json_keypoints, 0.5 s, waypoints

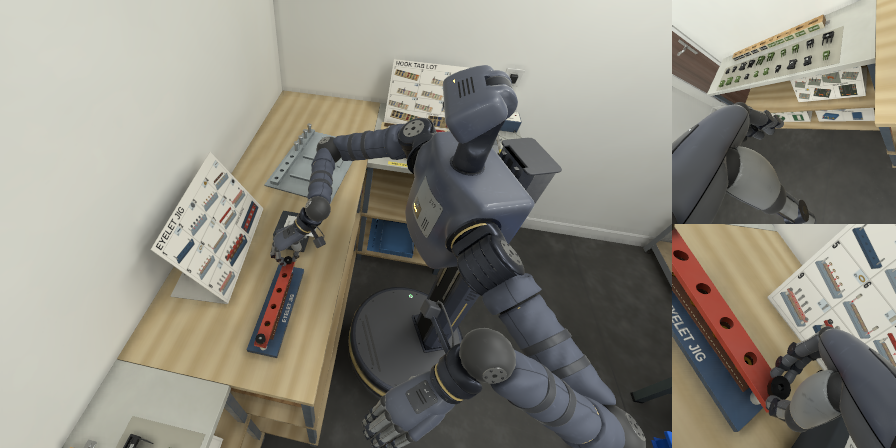R 498 -78 86, 1 1 -100, 100 9 1, 19, tips 16 28 124, 25 61 126, 6 64 125, -10 43 56, -22 42 51. L 327 442 316, 0 0 -100, -97 -26 0, 96, tips 15 12 123, 21 -106 124, 4 -106 125, -13 -107 122, -28 -104 102. Base. Camera 475 560 990, -13 -64 -76, -98 17 2
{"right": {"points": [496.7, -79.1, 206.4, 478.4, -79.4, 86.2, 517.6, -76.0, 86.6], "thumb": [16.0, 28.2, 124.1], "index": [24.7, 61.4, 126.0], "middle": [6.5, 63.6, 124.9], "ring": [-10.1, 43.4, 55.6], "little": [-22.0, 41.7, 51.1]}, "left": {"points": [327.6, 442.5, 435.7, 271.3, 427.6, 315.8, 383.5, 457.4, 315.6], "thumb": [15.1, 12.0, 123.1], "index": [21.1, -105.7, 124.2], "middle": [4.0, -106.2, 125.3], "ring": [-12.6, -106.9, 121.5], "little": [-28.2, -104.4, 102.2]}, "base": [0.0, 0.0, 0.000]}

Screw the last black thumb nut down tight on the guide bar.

{"right": {"points": [498.1, -55.1, 205.2, 475.1, -58.7, 85.2, 520.2, -50.8, 85.1], "thumb": [16.0, 25.6, 124.3], "index": [24.2, 64.5, 125.8], "middle": [6.5, 66.5, 125.0], "ring": [-10.3, 43.7, 55.4], "little": [-21.3, 40.9, 51.8]}, "left": {"points": [327.5, 441.9, 435.9, 271.2, 427.1, 316.0, 383.4, 456.8, 315.9]}, "base": [-0.1, 0.0, 0.000]}
